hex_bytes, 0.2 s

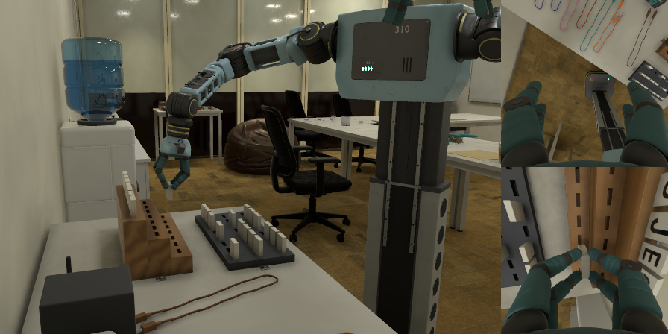R -224 299 1201, -18 98 -6, -93 -19 -32, 6, tips 19 -11 130, 19 12 131, -19 12 130, -19 -10 131. L 279 -93 698, 0 100 0, -77 0 64, 112, tips 19 66 131, 19 -66 131, -19 -66 131, -19 66 131. Base. Camera 468, 0 20 98, 100 -1 0

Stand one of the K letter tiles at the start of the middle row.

63B9328448217FB7FEFFF800800800800800800800800800800800800800800800800800800000800800800800800800800800800800800800800800800
